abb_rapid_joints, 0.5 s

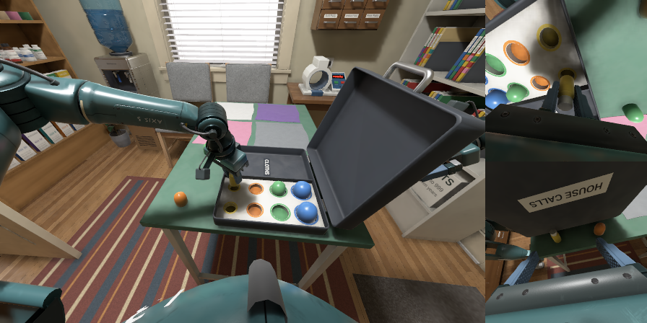R joints 76 68 -67 72 -47 93 -82, 479 -358 138, 1 77 -63, 100 -1 0, 110. L joints 109 31 -111 109 -88 63 -139, 460 69 64, 21 -15 -97, 58 82 -1, 27. Torso joints 263. Base. Head 6 40. Camera 114 8 421, 76 7 -65, 10 -100 0
T_ROB_R: MoveAbsJ [75.6,68.3,-66.8,72.0,-47.3,92.8,-82.3], vmax, fine, tool0;
T_ROB_R: g_MoveTo 110.0;
T_ROB_L: MoveAbsJ [108.9,31.0,-111.2,108.6,-87.7,62.8,-138.8], vmax, fine, tool0;
T_ROB_L: g_MoveTo 27.1;
Set_torso [263.2];
Set_base [0.0,0.0,0.0];
Set_head [5.6,40.2];

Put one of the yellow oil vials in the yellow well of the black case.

T_ROB_L: MoveAbsJ [107.9,30.7,-111.8,108.5,-89.0,62.0,-138.2], vmax, fine, tool0;
T_ROB_L: g_MoveTo 25.0;
Set_base [-0.2,0.1,0.0];
